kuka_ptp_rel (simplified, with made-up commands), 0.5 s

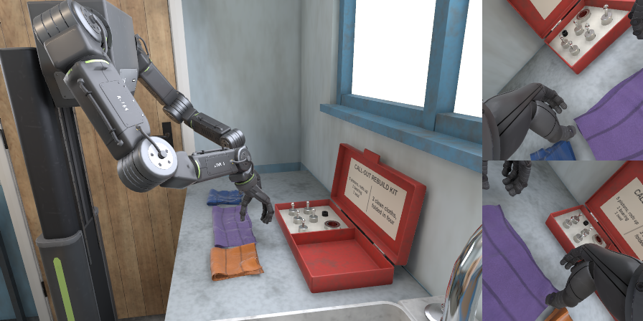R joints 24 20 -59 84 17 -63 39, 446 -51 69, -24 -6 -97, 93 27 -24, 56, tips 12 5 104, 18 74 105, 4 74 105, -10 74 102, -24 76 91. L joints 29 34 -64 87 25 -62 55, 450 155 67, -29 0 -96, -96 -1 29, 32, tips 13 -17 104, 17 -62 105, 3 -62 105, -10 -62 102, -23 -65 92. Torso joints 936. Base. Camera 348 -926 514, 8 96 -28, 99 -9 -5

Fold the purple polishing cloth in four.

R: PTP_REL {A1 1.41, A2 2.00, A3 -4.95, A4 2.27, A5 6.03, A6 7.47, A7 -14.10}
R: GRIP(80.6)
R: SET_thumb({thumb_x -0.1, thumb_y -9.2, thumb_z -0.7})
R: SET_index({index_x 0.1, index_y 9.1, index_z -0.8})
R: SET_middle({middle_x 0.0, middle_y 9.0, middle_z 0.2})
R: SET_ring({ring_x 0.0, ring_y 10.5, ring_z 0.2})
R: SET_little({little_x -0.1, little_y 6.9, little_z -3.6})
L: PTP_REL {A1 -4.33, A2 6.78, A3 1.29, A4 8.53, A5 -5.70, A6 1.98, A7 4.16}
L: GRIP(80.6)
L: SET_thumb({thumb_x -0.1, thumb_y 21.6, thumb_z -1.6})
L: SET_index({index_x 0.0, index_y -19.5, index_z -0.7})
L: SET_middle({middle_x -0.1, middle_y -21.9, middle_z 0.3})
L: SET_ring({ring_x -0.1, ring_y -20.8, ring_z -0.2})
L: SET_little({little_x -0.3, little_y -19.7, little_z -6.1})
